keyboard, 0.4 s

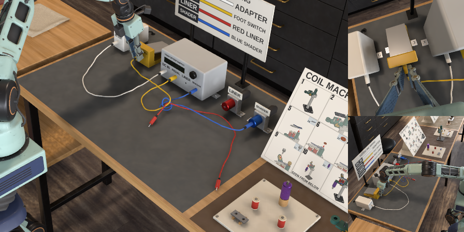R -83 1125 1773, 21 96 20, 70 0 -72, 13. Base. Camera 1175, 3 62 78, 100 -5 0

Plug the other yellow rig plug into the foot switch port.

> z13
